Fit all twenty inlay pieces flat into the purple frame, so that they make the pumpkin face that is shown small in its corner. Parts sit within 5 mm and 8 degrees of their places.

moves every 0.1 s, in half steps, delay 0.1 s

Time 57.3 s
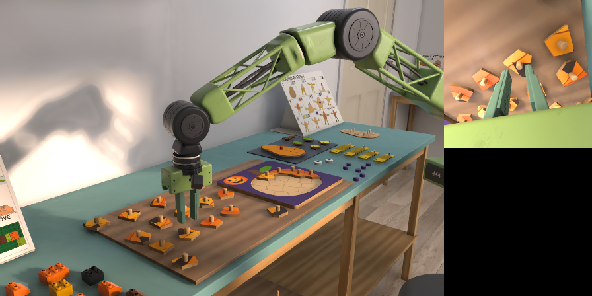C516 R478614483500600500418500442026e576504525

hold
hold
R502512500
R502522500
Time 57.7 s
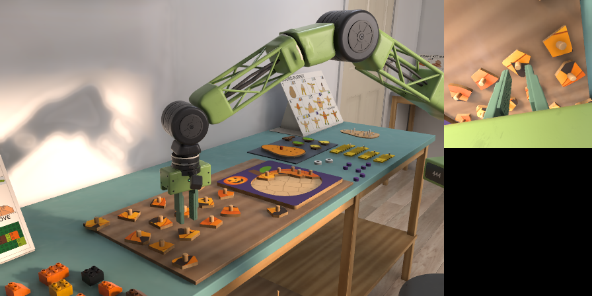C516 R478614483500600500419500442026e575505525

R500526500
R500522500
R500518500
R500510500
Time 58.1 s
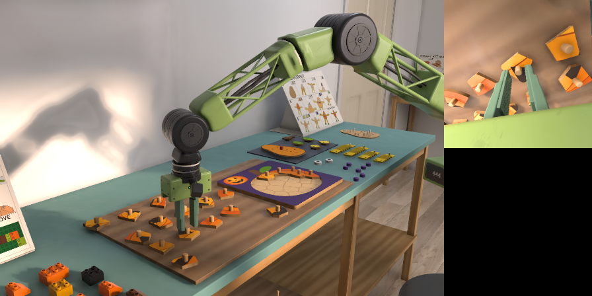C516 R478619483500600500419500442026e574507525

hold
R500502500500500500483
hold
hold
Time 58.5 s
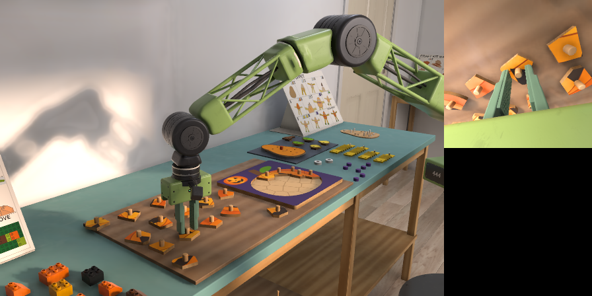C516 R478621483500600500419500442024e574508525

hold
hold
hold
R500486500
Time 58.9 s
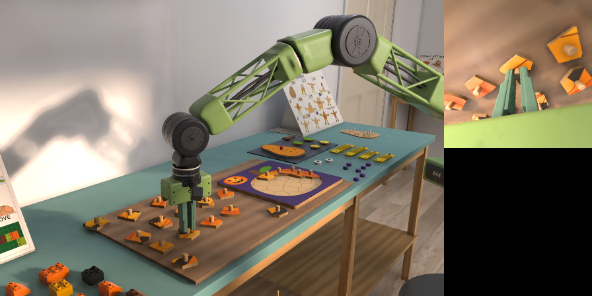C516 R478621483500600500419500442011e574508525

R500472502
R503458505500502500500
R507456511500506500500
R520466526500514500500
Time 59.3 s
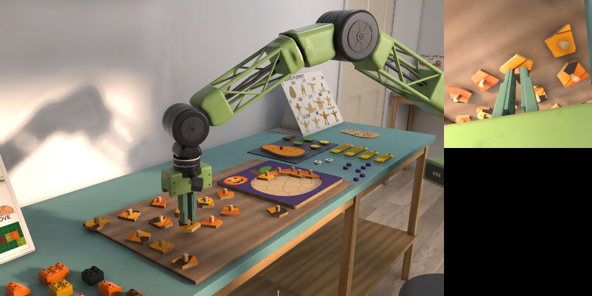C516 R479614484500600500418500443011e575505525

R535484545500522500500
R545494564500528500500
R554498574500534500500
R557500577500538500500
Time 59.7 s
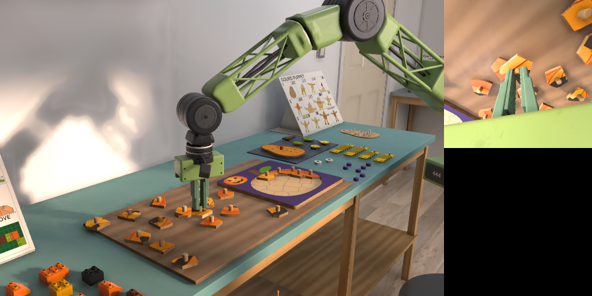C516 R487611495500600500409500458011e580493531

R560498581500538498500
R560498581500538498500
R560500581502538500500
R560500581502538500500
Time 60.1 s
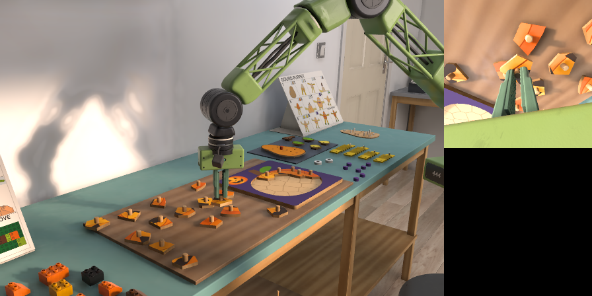C516 R501611515500600500401499490011e588476544

R557500579500538498500
R558498581500538498500
R560500581502538498500
R560498581502538498500
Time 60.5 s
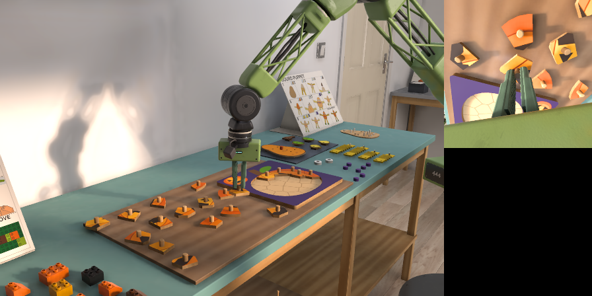C516 R514611533500600500402500519011e594466554

R557500579500538500500
R558500581500538500500
R560500581500538498500
R560500581502538498500
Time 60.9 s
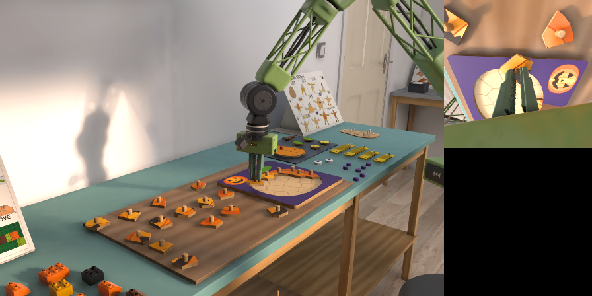C516 R527611550500600499412500547011e599458564

R559500579502538500500
R559498579500538500500
R558500581500538498500
R554500576502536498500
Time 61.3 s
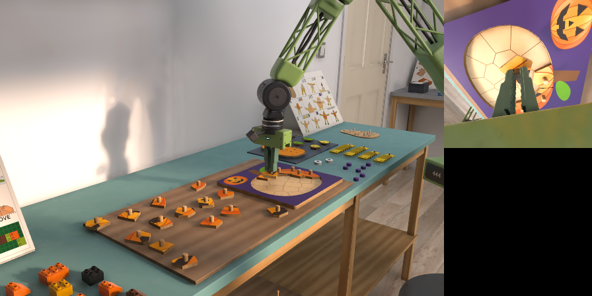C516 R539611566500600499427500568011e604453572

R550502567502532500500
R538502551500524500500
R525504535500516498500
R510516518
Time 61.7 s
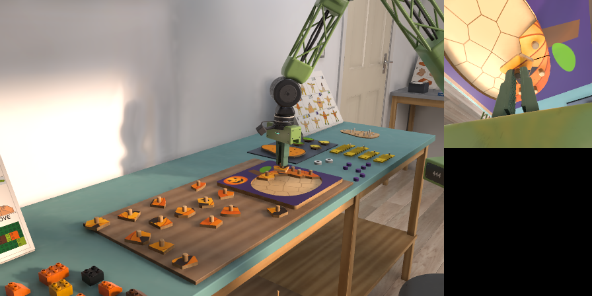C516 R548611579500600499443501582011e608449581

R505524505502502500500
R500524500
R500518500
R500510500
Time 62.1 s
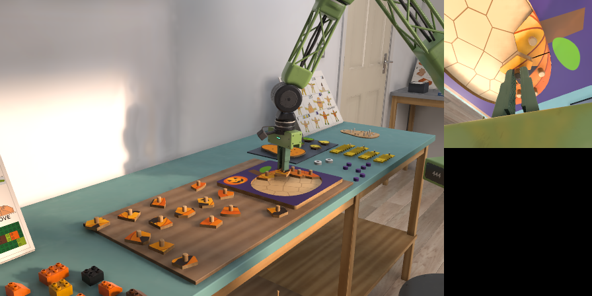C516 R549616580500600500445500583011e606451582

hold
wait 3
R500502498500498500500
R500506498
R500510500
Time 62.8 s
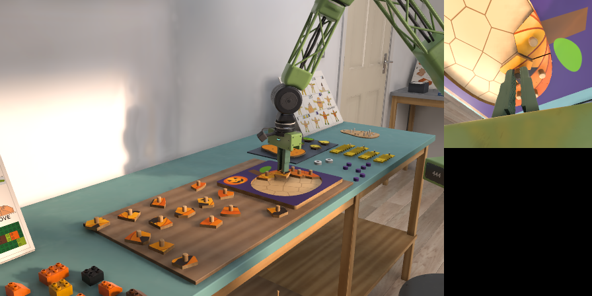C516 R549617580500600500444500583011e605452582

R500510502
R498510502
R498508502
R497504503
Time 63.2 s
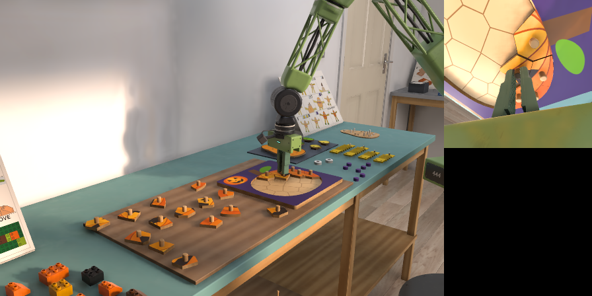C516 R549619580500600500444500583011e603454582

R498502502
hold
hold
R500500500500500500515
hold
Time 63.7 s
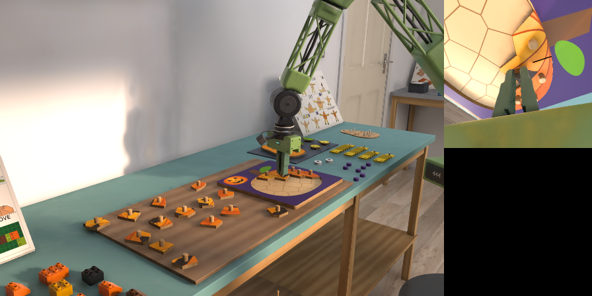C516 R549620581500600500444500583011e602454583

hold
hold
R500494500
R500484500
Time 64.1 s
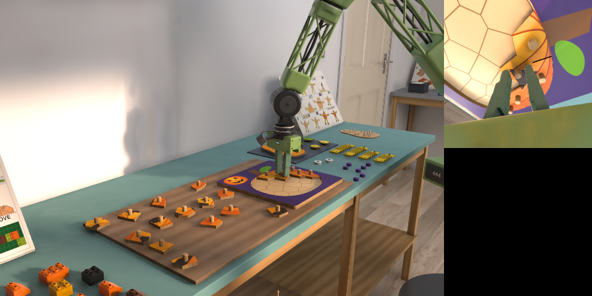C516 R549620581500600500444500583026e602454583

R497474495
R489472488500498500500
R471478472500496500500
R452488451500494500500
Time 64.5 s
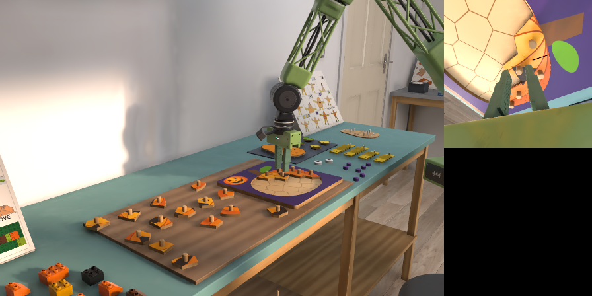C516 R548615580500600500443500582026e605451582

R437496432500494500500
R427498424500492500500
R423498421500492500500
R420496420498492500500
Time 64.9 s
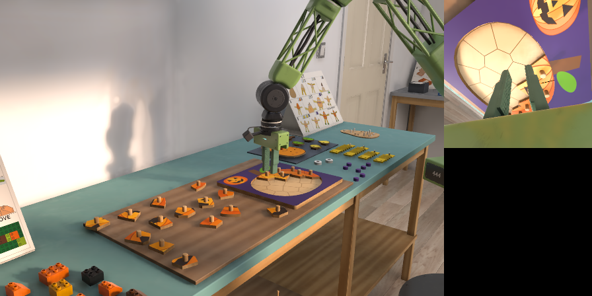C516 R535613566500600500439500580026e601456573

R422498419498492500500
R422498419500492502500
R422498419500492502500
R422496421498492500500
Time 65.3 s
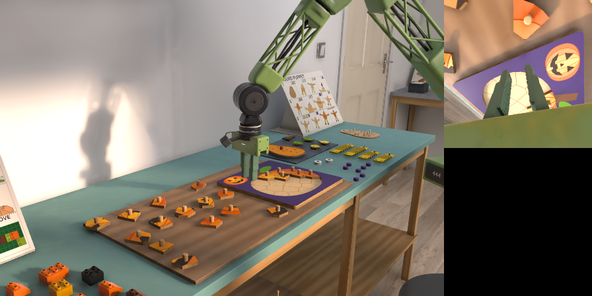C516 R517612548501600500435500576026e594464563

R423498421498492500500
R422498421500490502500
R422498419500490502500
R422498419498492500500
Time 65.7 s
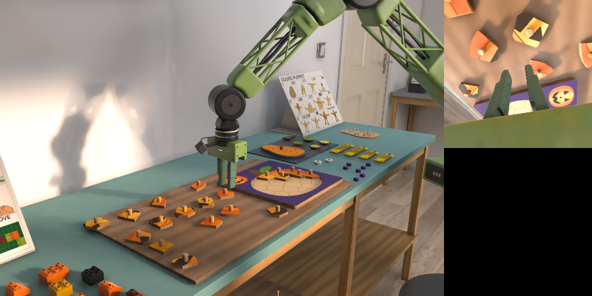C516 R500611531501600500430500571026e587475553

R422498419498492500500
R422498419500492502500
R422498419500492502500
R420500420498492502500
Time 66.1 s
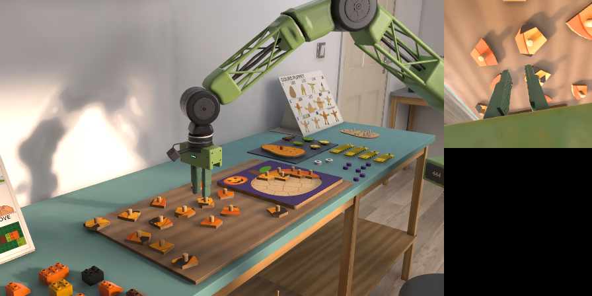C516 R483611513501600500425501567026e578489543

R423498425498492502500
R428498428500492502500
R433498431500492500500
R439502438498494500500
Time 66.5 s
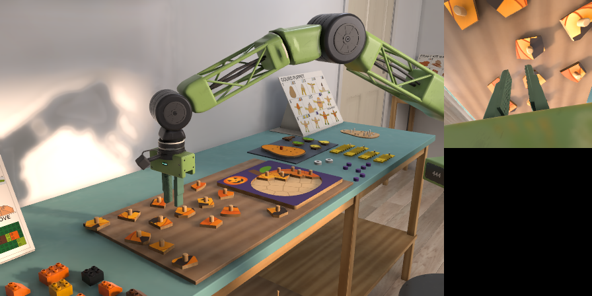C516 R465610494500600500421500561026e567516531

R450502450498496502500
R468500468500496502500
R482500484
hold
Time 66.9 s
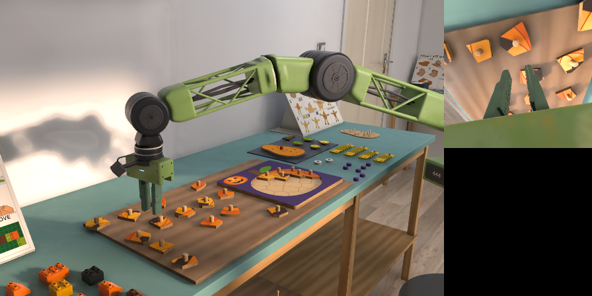C516 R456610485500600500419500558026e563531527

hold
hold
B504503500
B512508500
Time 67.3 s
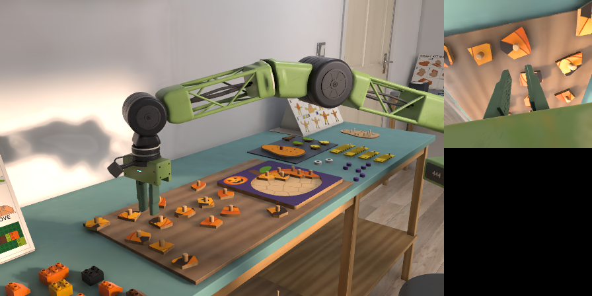C516 R455610485500600500419500558026e562533526

B518511500
B517510500
hold
hold
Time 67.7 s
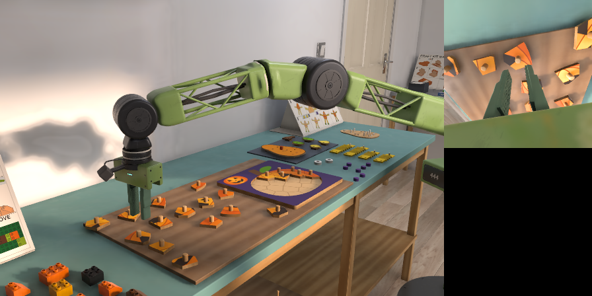C516 R450610479500600500419500558026e557533520

hold
hold
hold
hold
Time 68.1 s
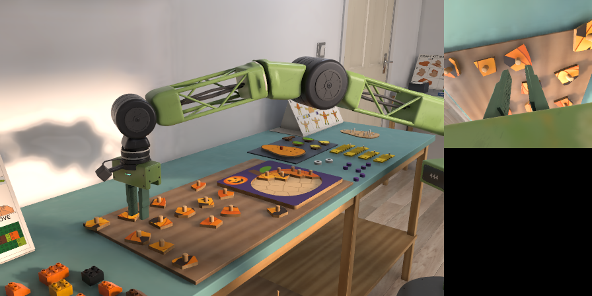C516 R450610479500600500419500558026e557533521

R500512500
R498526498
R498532498
R498530498
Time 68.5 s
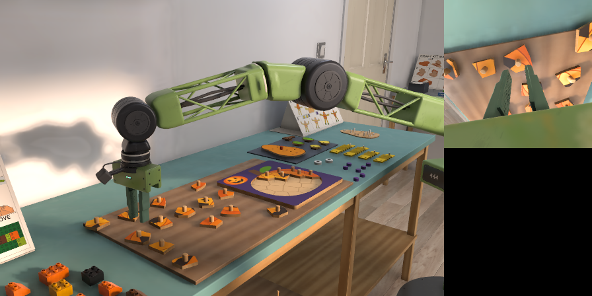C516 R450613479500600500419500558026e557536520

R498528500
R498532500
R500524500
R500512500
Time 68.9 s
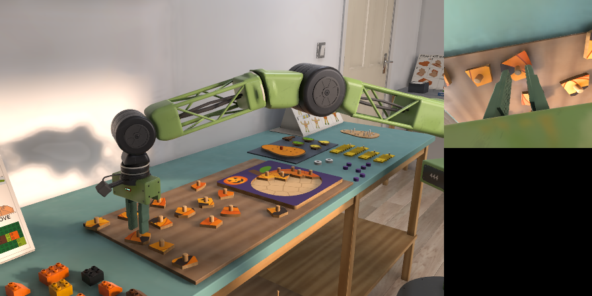C516 R450620479500600500419500558026e556538520

R500504500
R500502500500500500483
hold
hold
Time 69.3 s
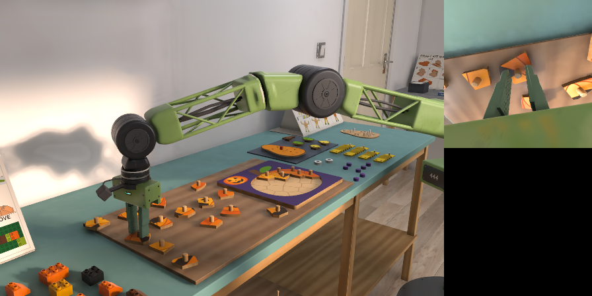C516 R450621479500600500419500558023e556538520

hold
hold
R500500500500500500497
hold
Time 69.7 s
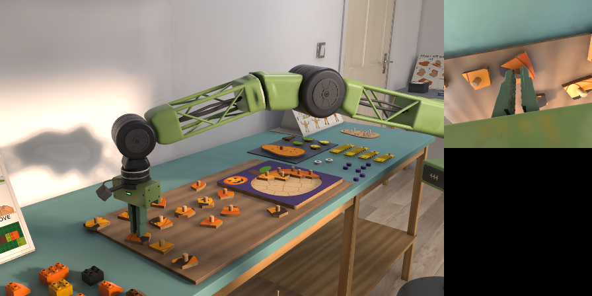C516 R450621479500600500419500558011e556538520

hold
R500488500
R500472502
R505458505
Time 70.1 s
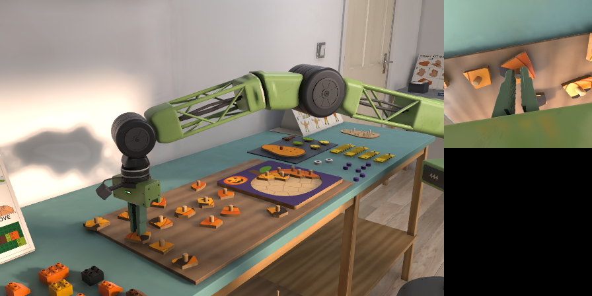C516 R450618479500600500419500558011e556537520

R510456510
R525466527
R539482546
R555490563500498500500
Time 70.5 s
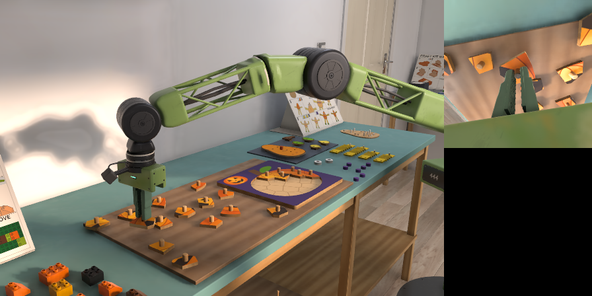C516 R454612483500600500419500558011e559527522

R566496573
R571498578
R574498582
R574498582500498500500
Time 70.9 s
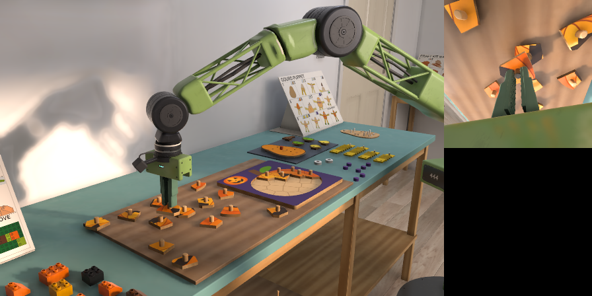C516 R468611500499600500418500558011e567502531

R574498583
R573500584502498498500
R572500582
R574498582
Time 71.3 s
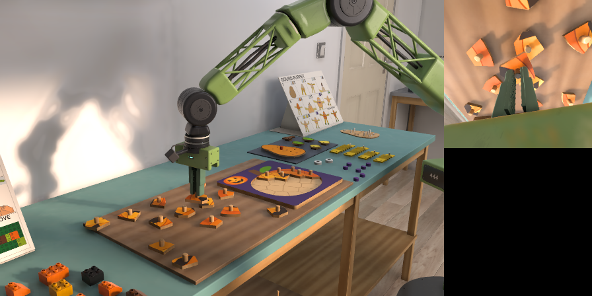C516 R486611520499600500417500556011e578481544

R574498583
R573498584500498500500
R573500584
R574498582
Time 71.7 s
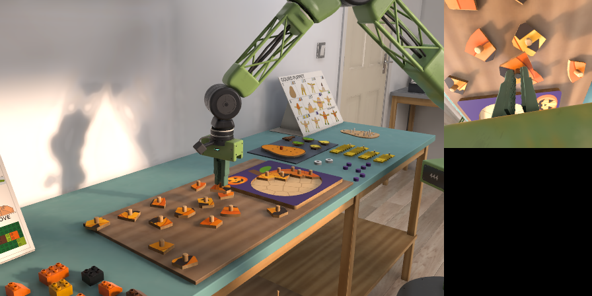C516 R501611536499600500417499556011e584471552

R574500582502498498500
R572500582
R572500582
R569500579500498500500
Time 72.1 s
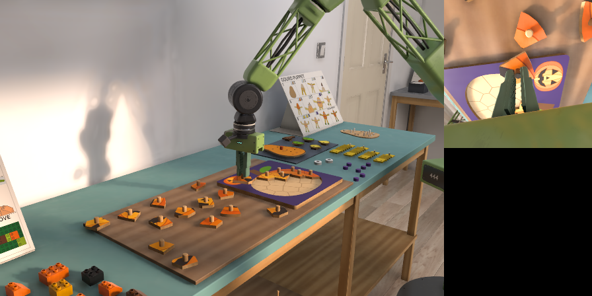C516 R519611556499600500416499555011e593459566

R564500572
R549502554
R533506536502500498500
R516514517
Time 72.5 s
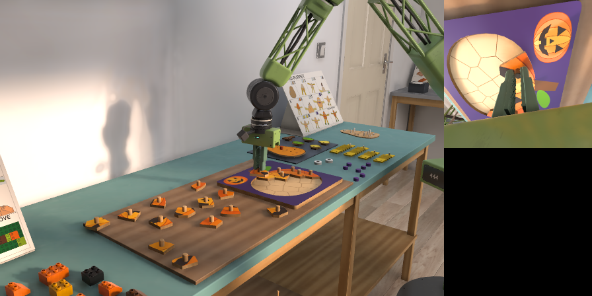C516 R530612569499600500416499554011e597454573

R506522507
R500524502
R500520500
R500512500
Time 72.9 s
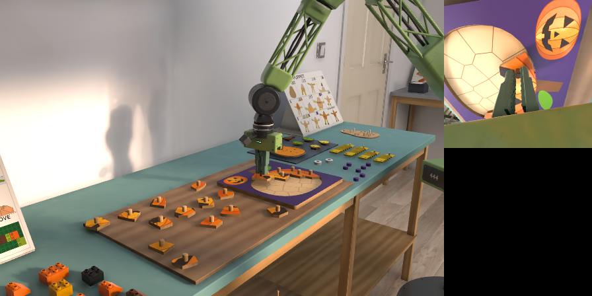C516 R531616570500600500416500554011e595457573

hold
hold
hold
R498502500
R498506500
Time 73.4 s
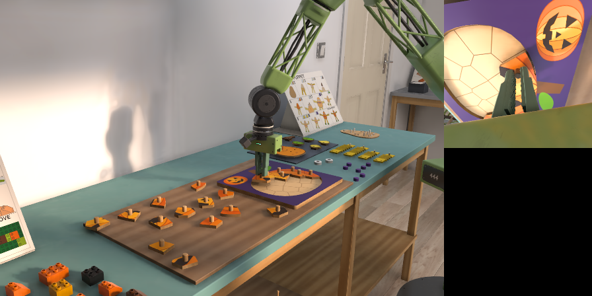C516 R531617570500600500416500554011e594457573

R500510500
R500510502
R498508502
R499506504
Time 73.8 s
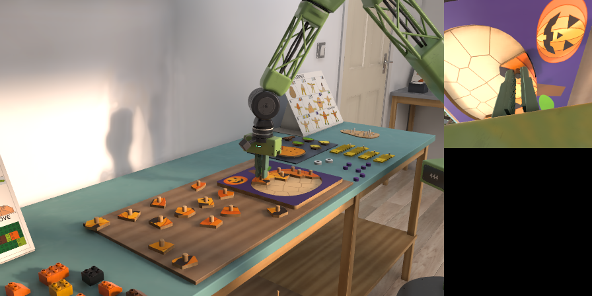C516 R530619570500600500416500554011e593458573

R499504504
hold
hold
R500502500502500500514
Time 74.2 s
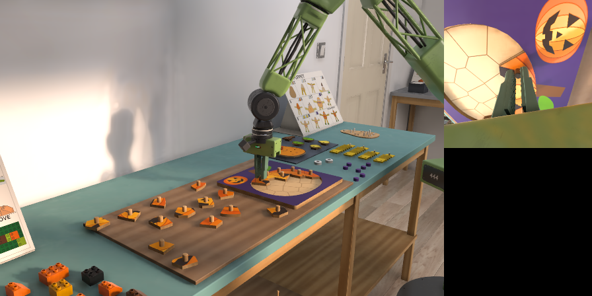C516 R530620570500600500416500554011e592459574

hold
hold
hold
R500498500
R500488500498500500500
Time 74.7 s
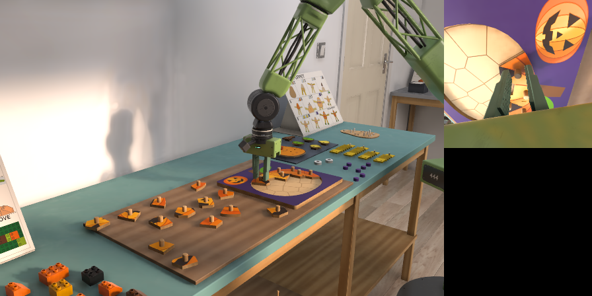C516 R530620570500600501416499554025e592459573

R498476500
R487470499
R470474495
R442486491
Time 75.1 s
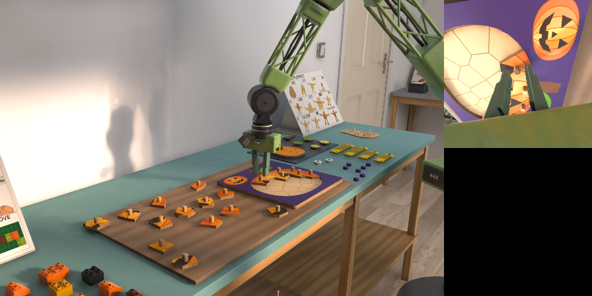C516 R529615570500600500416500554025e595457574

R415496487500498500500
R398500484
R392500484
R389500482
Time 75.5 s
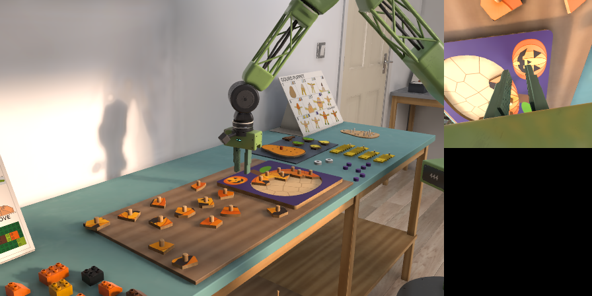C516 R512613568500600500416500554025e588463572

R391502482500498500500
R402502483
R417506486
R444506490
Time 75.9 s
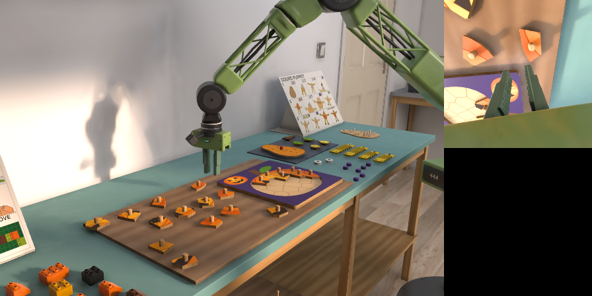C516 R487614564501600500415501553025e575479570

R470506495
hold
hold
hold
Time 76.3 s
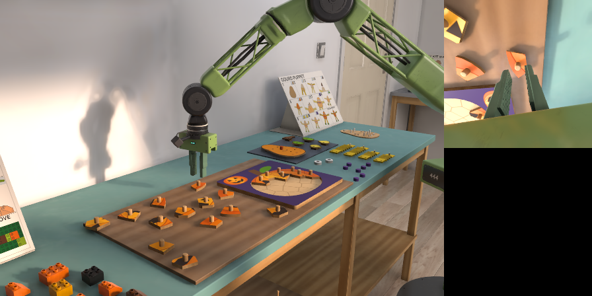C516 R481615563501600500415500553025e573481570

hold
hold
R500510500
R498522500
R498528500
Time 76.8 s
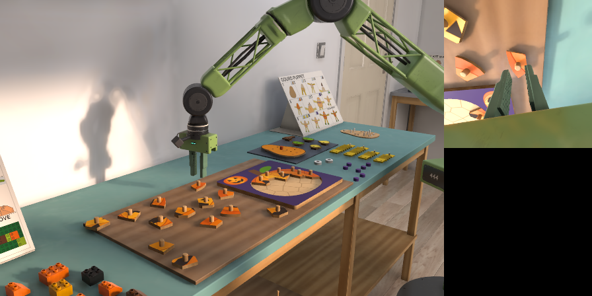C516 R481616563500600500415500553025e572483570

R500524500
R500516500498500502500
R500510500
R500504500500500500500
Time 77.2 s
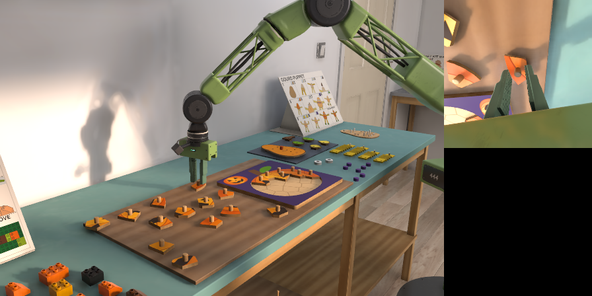C516 R481621563499600500415500553025e571484570

hold
R500500500
R500498500500500500484
R500500500
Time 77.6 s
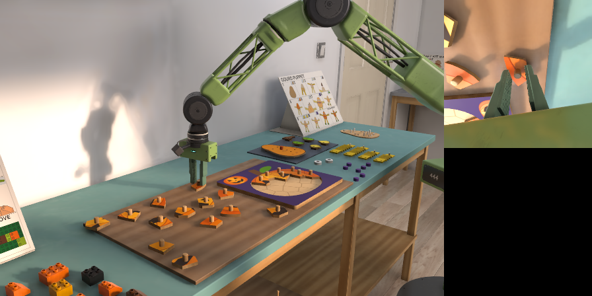C516 R481621563500600500415500553025e570484570

hold
hold
hold
R500500500500500500497
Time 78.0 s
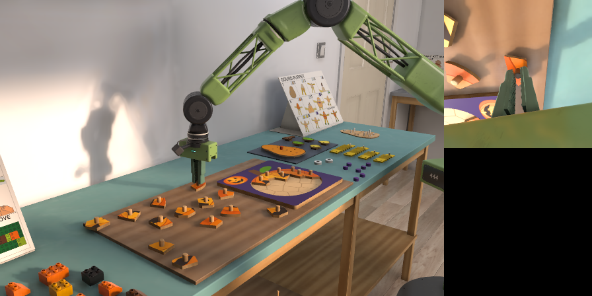C516 R481621563500600500415500553011e570485570

hold
hold
R500488500
R500472500
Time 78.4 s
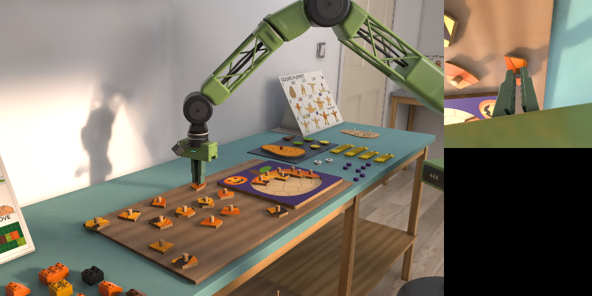C516 R481621563500600500415500553011e570485570

R506458501
R515456501500498500500
R538468504500496500500
R561484507500494500500
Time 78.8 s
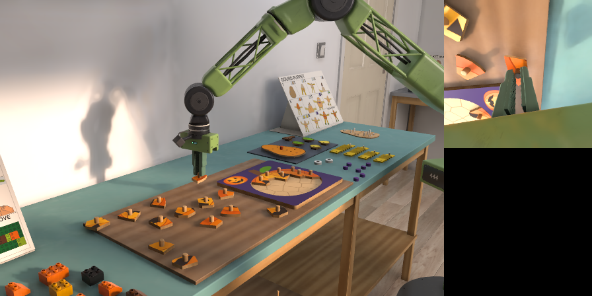C516 R483612563500600500414500552011e576477570

R582492508500494500500
R598498508500492500500
R607500510500490498500
R607498512500490498500
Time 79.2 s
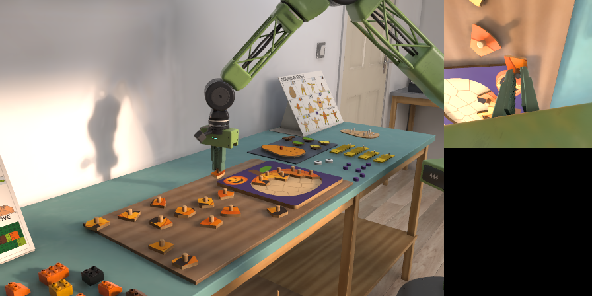C516 R499611565499600500412499548011e584468571

R607500510500490500500
R609500510500490500500
R609500510502490498500
R607498510502492498500
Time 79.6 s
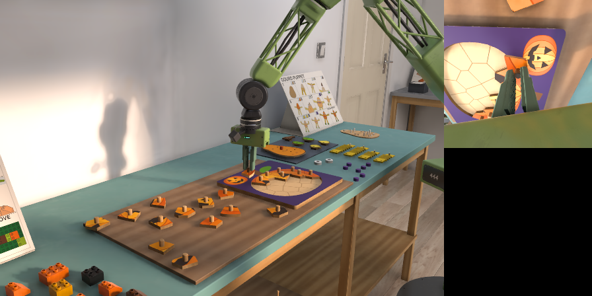C516 R523611567499600500409499541011e595457572

R607500510500490498500
R607500512500490498500
R607500510500490498500
R607500510500490498500
